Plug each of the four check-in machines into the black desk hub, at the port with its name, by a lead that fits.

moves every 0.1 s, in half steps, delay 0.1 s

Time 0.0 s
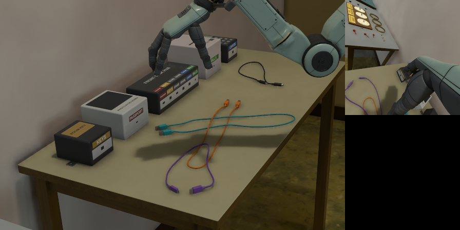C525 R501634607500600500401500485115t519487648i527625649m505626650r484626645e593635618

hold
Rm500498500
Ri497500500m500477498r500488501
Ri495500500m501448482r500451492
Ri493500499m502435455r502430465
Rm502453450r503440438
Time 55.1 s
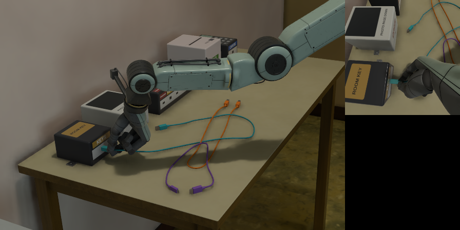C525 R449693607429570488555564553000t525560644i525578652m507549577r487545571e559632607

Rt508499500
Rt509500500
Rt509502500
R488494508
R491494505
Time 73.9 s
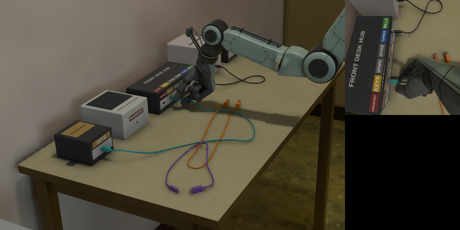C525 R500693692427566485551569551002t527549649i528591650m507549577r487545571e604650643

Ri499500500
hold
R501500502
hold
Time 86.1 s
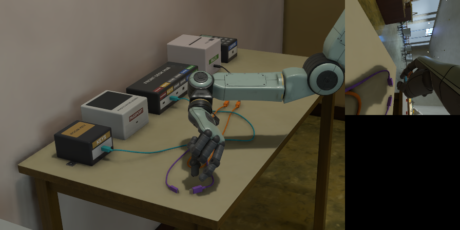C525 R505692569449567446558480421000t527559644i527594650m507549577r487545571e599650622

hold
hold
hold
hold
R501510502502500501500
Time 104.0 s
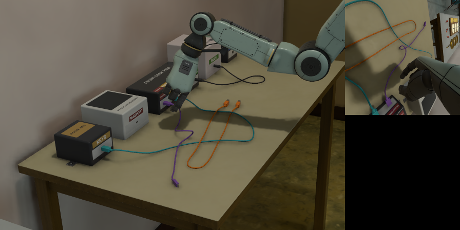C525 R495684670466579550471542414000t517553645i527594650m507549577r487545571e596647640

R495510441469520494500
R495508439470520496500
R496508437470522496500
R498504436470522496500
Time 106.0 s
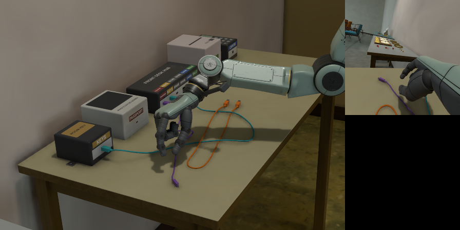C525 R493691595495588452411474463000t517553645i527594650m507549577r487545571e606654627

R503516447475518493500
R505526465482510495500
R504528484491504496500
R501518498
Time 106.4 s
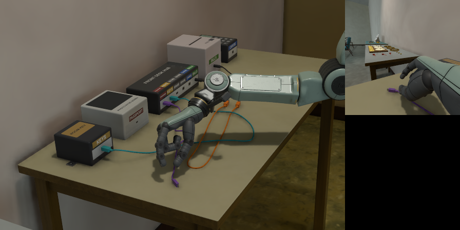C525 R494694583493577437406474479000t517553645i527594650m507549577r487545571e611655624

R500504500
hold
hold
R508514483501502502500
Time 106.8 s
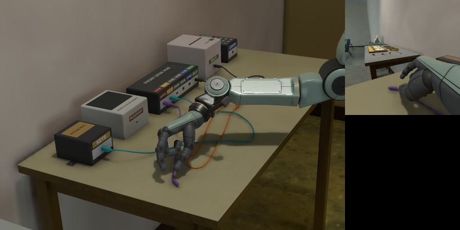C525 R494696583493577436406474480000t517553645i527594650m507549577r487545571e611656624

R514526469
R512528476
R504520491
R500516500
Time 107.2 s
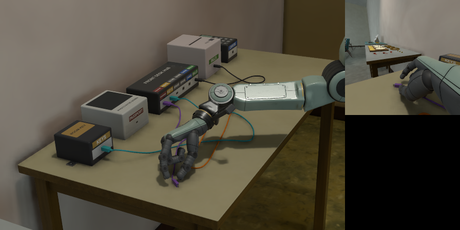C525 R496700578492577436406473481000t517553645i527594650m507549577r487545571e613656622

R500514500t504498502
R499514498
Rt503496502
Rt502494502
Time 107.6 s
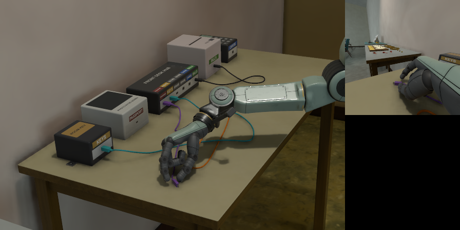C525 R496702579491577436406473481000t523557644i527594650m507549577r487545571e613656622

R501508498t502494502
hold
Rt501494503
Rt500488504i500491500
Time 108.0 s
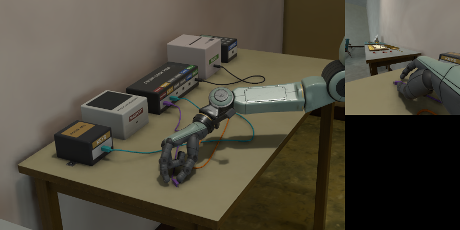C525 R496702579491577436406473481000t527557644i527594650m507549577r487545571e613656622

Rt501484505i501491501
Rt500481505i500491501
Rt499481505i500490500
Ri499489499
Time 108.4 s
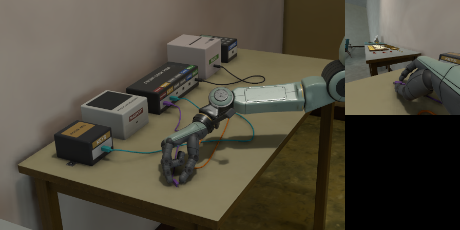C525 R496702578491576436406473481000t531549646i528583651m507549577r487545571e613656622

Rt496488504
Rt494492504
Rt492493504
Rt490493503
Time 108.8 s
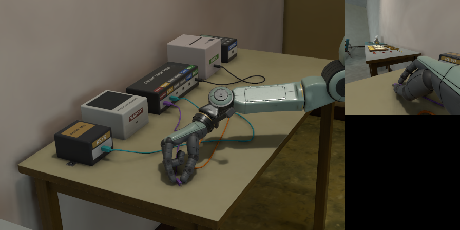C525 R495701579491576436406473481000t531548647i527575650m507549577r487545571e613656622

Rt488492502
hold
Rt487492502
Rt488492502
hold
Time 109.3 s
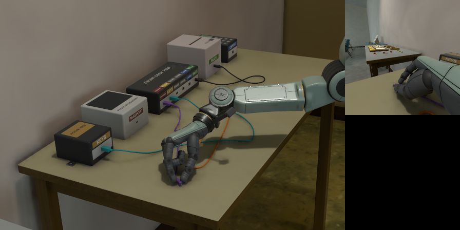C525 R496701578491576436406473481000t529549648i527574650m507549577r487545571e613656622

R501506502t489492502
R501496504t490492502
R500488513t492492502
R498484521t496492502
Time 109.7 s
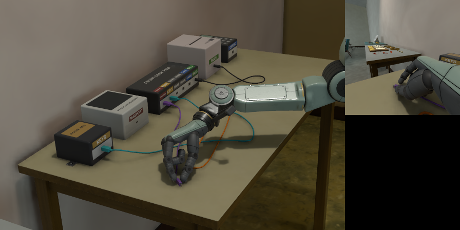C525 R496700579491576436406473481000t524546649i527574650m507549577r487545571e613656622

R499486517t502494502
Rt499497501
Rt494499500
Rt492500499
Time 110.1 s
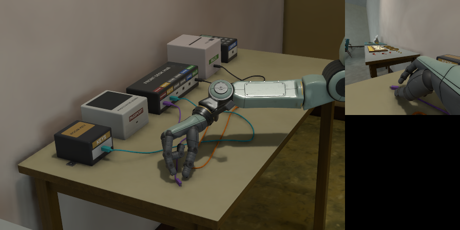C525 R496698582491577436406473481004t520539651i527574650m507549577r487545571e613656623

Rt499512497i500508500
Rt508518495
Rt511518495i500508500
Rt508511496i500510500
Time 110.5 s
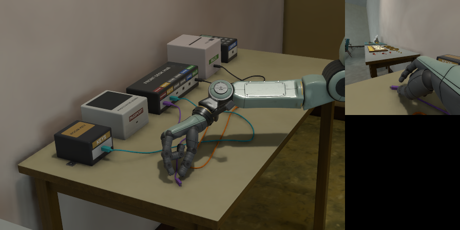C525 R496698581491577436406473481000t521552647i527581650m507549577r487545571e613656623

Ri500511500
Ri500510500
hold
Rt501500500
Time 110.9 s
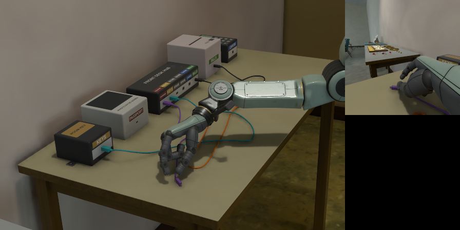C525 R496698581491577436406473481000t527559644i527593650m507549577r487545571e613656623

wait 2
R508498493
R516500485498500499500
R513514488
R505526496500500500500
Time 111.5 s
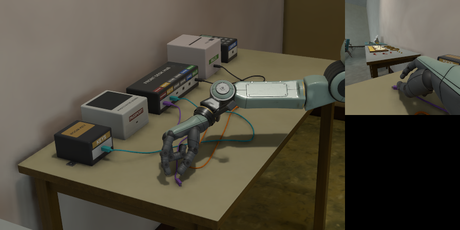C525 R497698580492576436405474481000t528559644i527594650m507549577r487545571e615657622

R500524500
R498514501
R500508500
hold
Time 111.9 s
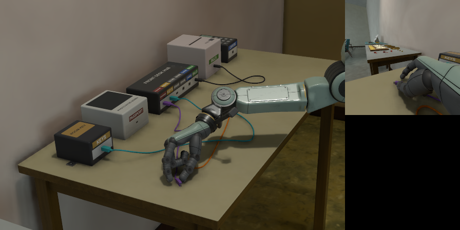C525 R498702579492576436405474481000t528559644i527594650m507549577r487545571e615657622

Rt499500499
R500502500
hold
Rt498499500
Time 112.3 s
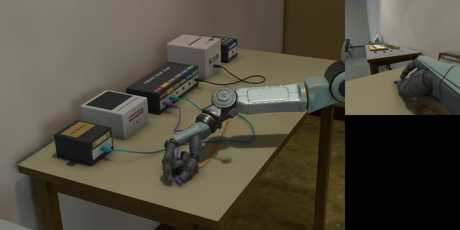C525 R498703579492576436405474481000t528560643i527594650m507549577r487545571e615657622

Rt497502499i500492500
Rt498503499i501491501
Rt501504499i501491501
Rt500503500i500490500
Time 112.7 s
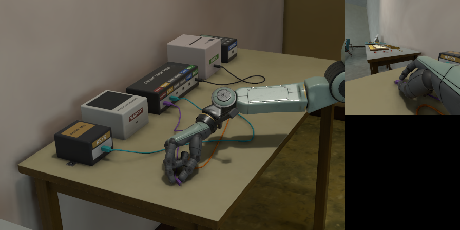C525 R498703579492576436405474481000t526562642i528587651m507549577r487545571e615657622

Rt502501501i499489499
Rt503499501i499488499
Ri500487498
Rt502500498i500487497
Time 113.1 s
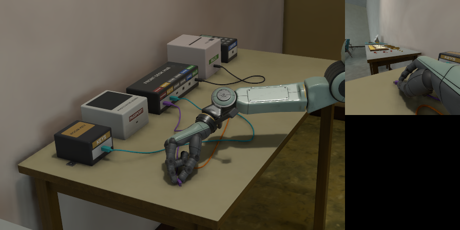C525 R498702579492576436406473481000t528560644i528581652m507549577r487545571e615657622

Rt501503497
Rt501504496
Rt501507496
hold
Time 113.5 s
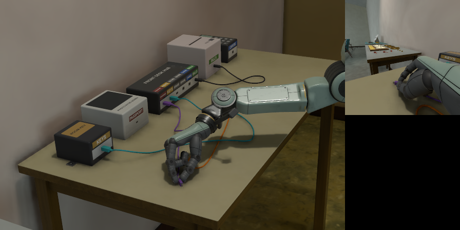C525 R498703579492576436405474481000t528558643i528579651m507549577r487545571e615657622

hold
R498476507497504497500
R494452514493510492500
R491452526488518487500
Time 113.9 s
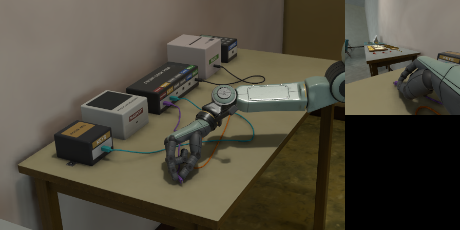C525 R497697581492575434404476485000t528558643i528579651m507549577r487545571e616657623

R489468532485524484500
R487480535482524482500
R488488537482526482500
R490494536482526480500
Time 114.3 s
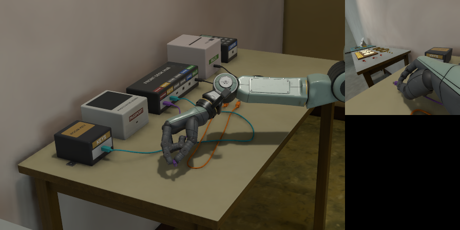C525 R495692587489568428401487503000t528558643i528579651m507549577r487545571e617658624

R490494536482526480500
R490496536482526482500
R492498536482524482500
R491496534482524482500
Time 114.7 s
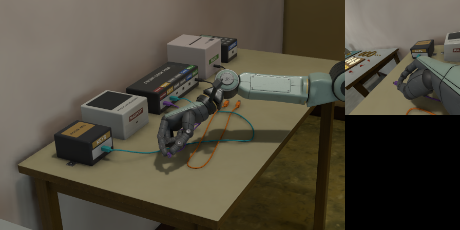C525 R493691596482558420403505526000t528558643i528579651m507549577r487545571e618658625

R491494534482526482500
R493494533482526482500
R494492535482524480500
R493492533482524480500
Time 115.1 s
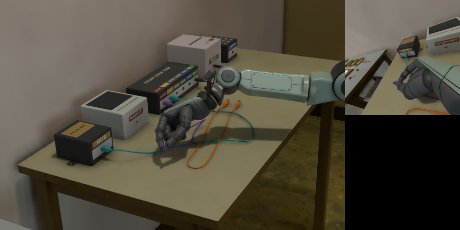C525 R491689603475550417411521540000t528558643i528579651m507549577r487545571e619658626

R491490534482524482500
R491492534482524482500
R491492534482526480500
R491492534482526482500
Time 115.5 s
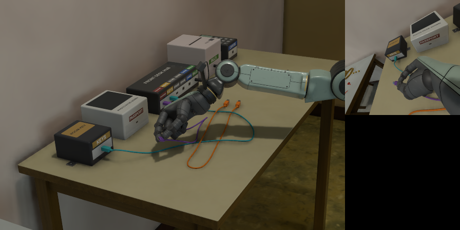C525 R488687611464541416426542553000t528559643i528579651m507549577r487545571e618658627

R489492532482526482500
R487494533482526482500
R487494535483526484500
R487496535481528485500
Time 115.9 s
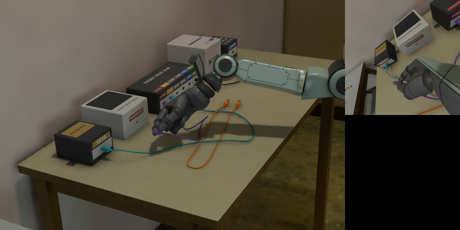C525 R485685619452535419444559558000t528559643i528579651m507549577r487545571e616657628

R485496535481528485500
R487498533483526484500
R488498531483526484500
R490500530481528485500
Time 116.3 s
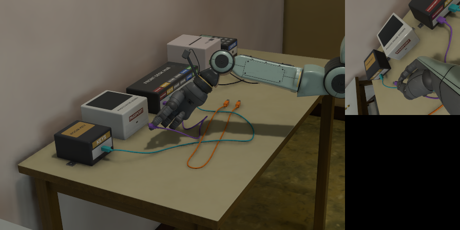C525 R482684626441530425462571559000t528559643i528579651m507549577r487545571e614656629

R492500529481528485500
R496502528483526484500
R498504528483526484500
R498506528481528485500
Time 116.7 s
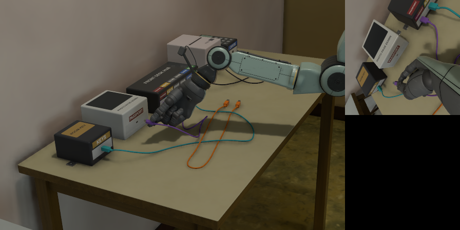C525 R480684633430528435483583553000t528559643i528579651m507549577r487545571e612655630

R499506525481528485500
R499506525483528486500
R499510525483528486500
R498512528483528486500
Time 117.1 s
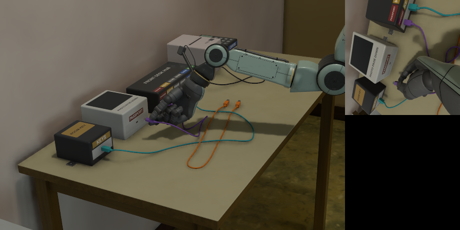C525 R480686640419527447503591542000t528559643i528579651m507549577r487545571e610655631

R496514528483528486500
R488518531485526485500
R482524532488524487500
R479522527491516492500
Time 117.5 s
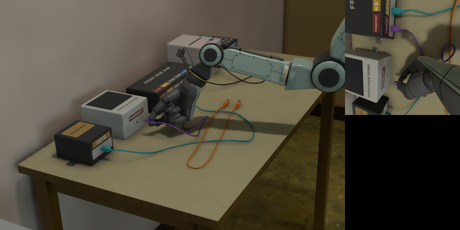C525 R477691648412531463522594526000t528559643i528579651m507549577r487545571e605652633

R480516518495508497500
R488508510
R497502503
hold
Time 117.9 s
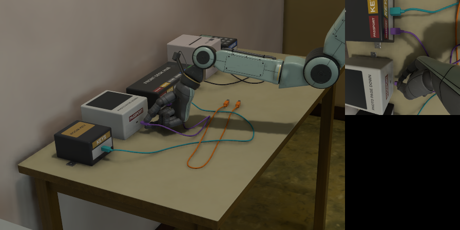C525 R474693651411531465524594523000t528559643i528579651m507549577r487545571e601651635

hold
R494500502507500488500
R488500503513500480500
R488500503510500485500
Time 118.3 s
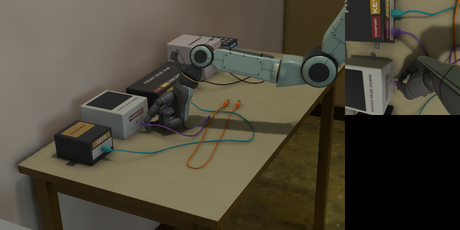C525 R474693651413537466529592527000t528559643i528579651m507549577r487545571e600650635

R492500502
hold
R499496502
R498496501
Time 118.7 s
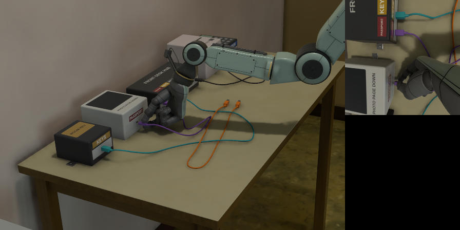C525 R472693652415542468534590529000t528559643i528579651m507549577r487545571e595647635

R498496501
R496498501
R494498502
R494500502
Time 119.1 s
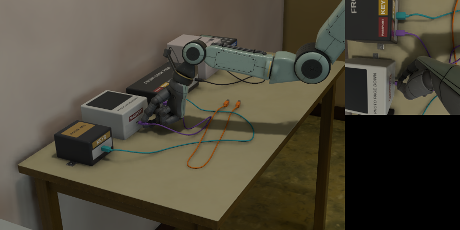C525 R472693652415542468534590529000t528559643i528579651m507549577r487545571e594647635

R494500502
R496500501
R498500499
hold
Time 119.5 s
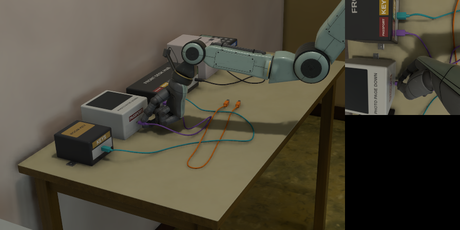C525 R472693652415542468534590529000t528559643i528579651m507549577r487545571e594646635

hold
hold
R498500501t501488505i500503500
Rt502481507i500504500
Rt504476507i500505500
